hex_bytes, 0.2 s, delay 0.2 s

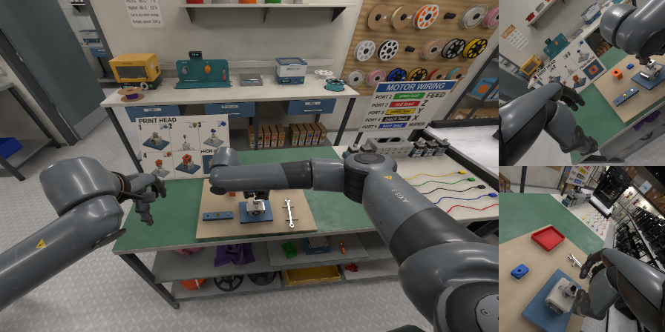R 29 543 450, -1 100 1, 99 1 14, 10, tips 17 27 107, 25 64 109, 6 44 75, -13 40 67. L -249 404 303, 0 100 0, 7 0 -100, 69, tips 17 -4 124, 27 -89 125, 6 -90 125, -13 -40 66. Camera 667, 0 66 75, 100 0 0

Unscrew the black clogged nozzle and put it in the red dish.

80C7F78868018007E4EEB7F98267FF7FD80F8008008008007FF7F67FF800800800800800800495800800800800800800800800800800800800
